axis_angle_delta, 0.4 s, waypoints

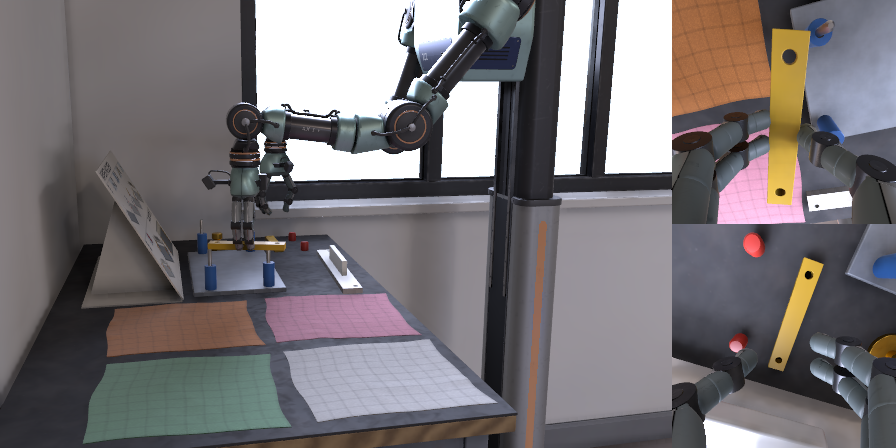R 469 -263 103, 0 0 -100, 91 42 0, 42, tips 0 -30 146, 12 29 146, -12 29 147. L 585 218 122, 0 0 -100, -25 -97 0, 18, tips 0 18 145, 12 -17 147, -12 -17 146. Base. Camera 685 1587 426, -20 -96 -19, -98 20 1

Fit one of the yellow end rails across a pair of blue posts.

right position: 0.5 0.5 -1.2; rotation: -0.01 0.00 -1.00 15.7; gripper: 4.2; thumb: 0.0 0.0 -0.1; index: 0.0 0.0 0.0; middle: 0.0 0.0 0.0
left position: 0.7 -2.4 0.0; rotation: 0.00 0.00 1.00 12.3; gripper: 0.3; thumb: 0.0 -2.1 -0.9; index: 0.0 1.7 -0.7; middle: 0.0 1.6 -0.6
base: 0.0 0.0 0.0
